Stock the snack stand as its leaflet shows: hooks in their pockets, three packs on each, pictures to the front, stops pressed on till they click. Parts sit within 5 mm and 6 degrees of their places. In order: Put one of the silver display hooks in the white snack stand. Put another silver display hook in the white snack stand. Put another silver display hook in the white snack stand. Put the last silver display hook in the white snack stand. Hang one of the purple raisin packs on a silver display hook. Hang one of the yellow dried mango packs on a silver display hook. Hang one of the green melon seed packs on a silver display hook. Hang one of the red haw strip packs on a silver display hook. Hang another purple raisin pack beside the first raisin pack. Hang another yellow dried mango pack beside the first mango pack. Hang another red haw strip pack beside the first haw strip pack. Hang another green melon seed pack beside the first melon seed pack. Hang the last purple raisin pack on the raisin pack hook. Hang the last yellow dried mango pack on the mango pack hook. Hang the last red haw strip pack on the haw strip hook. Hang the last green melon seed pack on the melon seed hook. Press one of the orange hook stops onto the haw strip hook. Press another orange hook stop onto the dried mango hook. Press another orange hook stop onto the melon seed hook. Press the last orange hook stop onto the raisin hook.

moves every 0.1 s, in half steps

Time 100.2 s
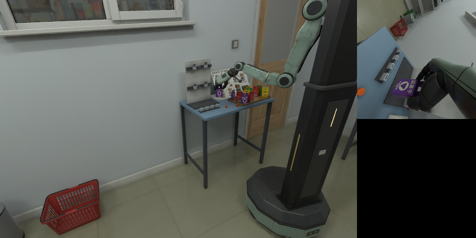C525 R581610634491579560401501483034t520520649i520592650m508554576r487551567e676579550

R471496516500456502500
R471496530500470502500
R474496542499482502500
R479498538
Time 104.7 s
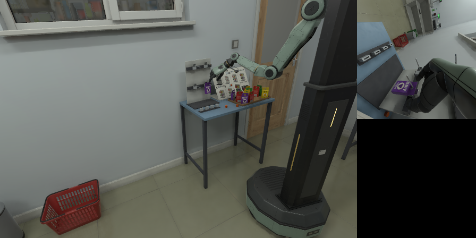C525 R577595657474578557408498461040t520516649i520598650m508553589r487548579e664570573

R620478500499514502500t500496500r500500501
R626494507498516500500
R624504509498518500500
R625508511500518498500
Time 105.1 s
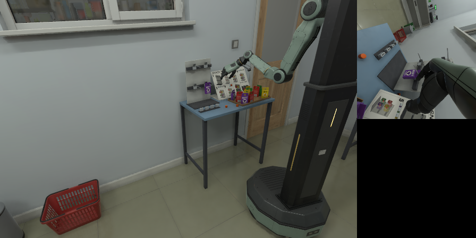C525 R605594658479578559404496472044t520513649i520599650m508553590r487548580e677576564

R625512511500518498500
R625514511500520498500
R625516511500520498500
R627516511499520496500
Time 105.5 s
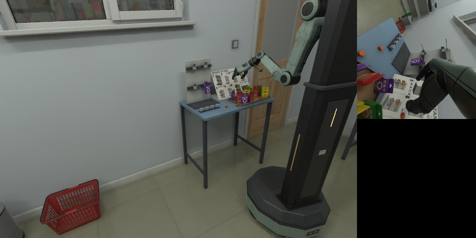C525 R633597661488578561401496486044t520513649i520599650m508553590r487548580e686579556

R627516511499520496500
R625516511499520496500
R624518509497520497500
R624518509499522496500
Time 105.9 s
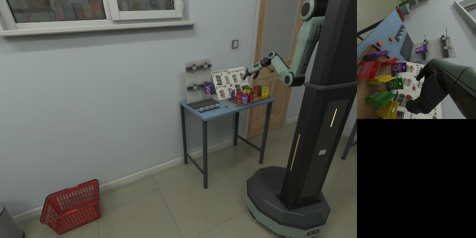C525 R661600663498579562400497500044t520513649i520599650m508553590r487548580e691580551

R624520507499522496500
R624522507499520496500
R617526507499520496500
R607530506499518496500
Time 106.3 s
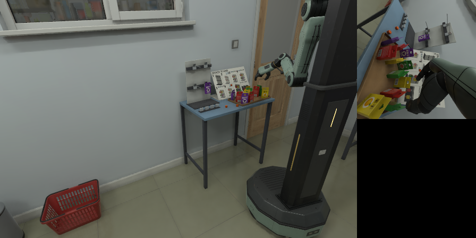C525 R688605664508579561401498515044t520513649i520599650m508553590r487548580e694580549

R588538504499516496500
R565546504500512498500
R533554502
R510556499
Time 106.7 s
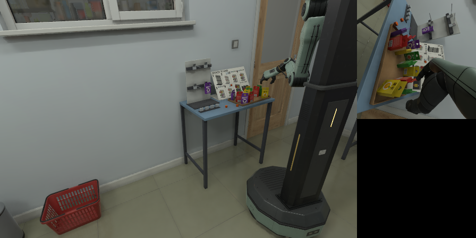C525 R699616665512579560402499521044t520513649i520599650m508553590r487548580e695580548

R500546500501502498500
R500532500
R500516498
hold
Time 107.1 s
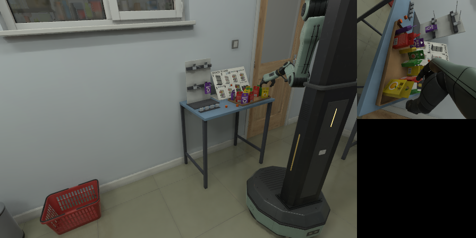C525 R699622665513579560402500522044t520513649i520599650m508553590r487548580e695580547

R500500500
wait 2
R500516500498502500500
R500532500
R500536500500502498500
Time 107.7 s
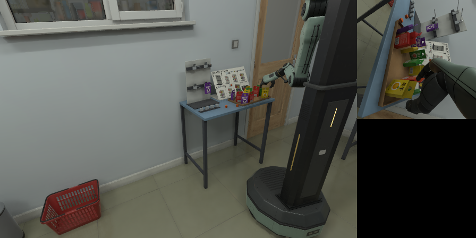C525 R700625665513579559403500523044t520513649i520599650m508553590r487548580e695580547

R502534500
R502530500
R500524498
R500512500
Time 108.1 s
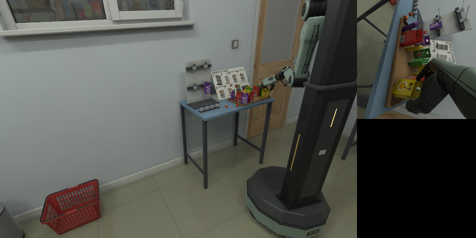C525 R700632665514579560403500523044t520513649i520599650m508553590r487548580e695580547

hold
hold
hold
R500502498t500504500i500497500
R500502498502500501500t500506500i500496500
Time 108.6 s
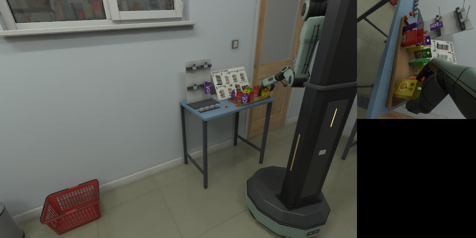C525 R700633665514579560403500523042t520514649i520598650m508553590r487548580e695580547

R500502500i500495500
Rt500505500i500495500
Rt500504500i500495500
Rt500504500i500495500
Rt500501500i500497500m500500499
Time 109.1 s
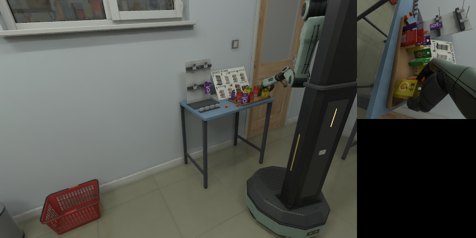C525 R700633665514579560403500523035t519519649i519593650m508553590r487548580e695580546

Rt501505499i501494499m500500497r500500498
Rt501509499i501490499m500499496r500500496
Rt500510499m500500496
R500496500t500511499i501490499m500500496r500500496
R500478500t500511499i501489499m500500496r500500497
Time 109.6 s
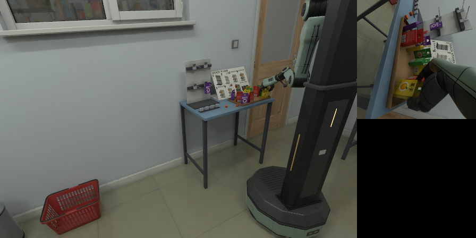C525 R700633665514579560403500523033t520520648i520592650m508553585r487548576e695580546

R498456499m500500496r500500497
R484436494498496500500m500500496r500501497
R465426491498494499500
R436426485500490498500m500500496r500501497
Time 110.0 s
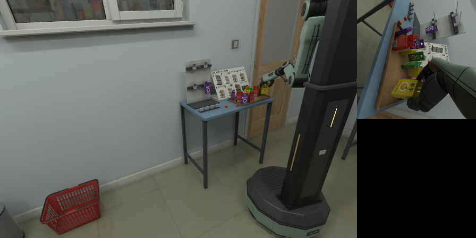C525 R696619664513579560402500521033t520520649i519591650m508553580r487549572e694580546

R412430477500484500500
R400436472500482500500m500501497r500501497
R395442471498482500500
R394448472499482502500
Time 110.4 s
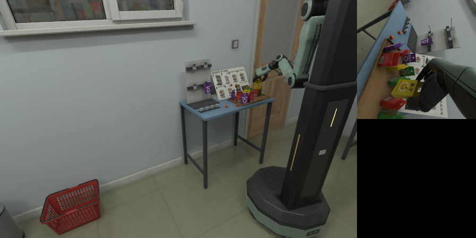C525 R674605658506579561400501509034t520520649i519591650m508553577r487550569e692581543

R392450472499482502500m500501499r500501499
R391452470499480502500
R390452473500480502500
R389454471500480502500
